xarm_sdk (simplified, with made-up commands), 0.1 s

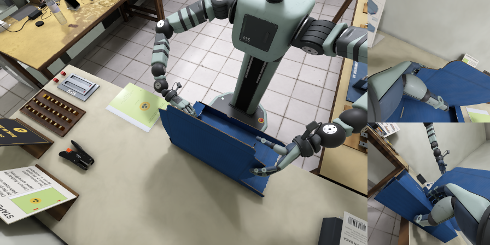R 504 -69 845, 6 60 -80, 9 79 60, 51, tips 13 7 105, 18 71 106, 3 71 105, -10 72 102. L 586 259 1051, 30 -92 -26, -88 -37 30, 81, tips 13 10 103, 18 -89 104, 3 -89 105, -10 -90 102. Base. Camera 847 232 1606, -34 -35 -87, -63 77 -6
right.set_servo_cartesian([503.8, -68.8, 845.3, 143.1, -0.5, 173.7])
right.set_gripper_position(537)
right.move_thumb(12.7, 7.4, 104.5)
right.move_index(17.6, 71.3, 105.5)
right.move_middle(3.3, 70.6, 104.8)
right.move_ring(-10.3, 71.7, 101.8)
left.set_servo_cartesian([585.5, 259.2, 1050.8, 131.9, -66.6, -21.4])
left.set_gripper_position(850)
left.move_thumb(12.9, 10.4, 103.3)
left.move_index(17.7, -89.2, 103.8)
left.move_middle(3.2, -89.4, 105.3)
left.move_ring(-10.3, -90.3, 102.1)
base.move(0.0, 0.0, 0.0)

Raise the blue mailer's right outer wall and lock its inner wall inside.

right.set_servo_cartesian([502.6, -68.1, 843.4, 144.9, -0.6, 174.2])
right.set_gripper_position(492)
right.move_thumb(12.7, 10.4, 104.5)
right.move_index(17.6, 69.3, 105.5)
right.move_middle(3.4, 69.6, 104.9)
right.move_ring(-10.3, 66.7, 101.8)
left.set_servo_cartesian([585.8, 259.1, 1050.7, 131.8, -66.6, -21.3])
left.move_thumb(13.1, 10.2, 103.3)
left.move_index(17.7, -89.9, 103.8)
left.move_middle(3.1, -89.2, 104.7)
left.move_ring(-10.3, -89.9, 102.3)
base.move(0.0, -0.1, 0.0)
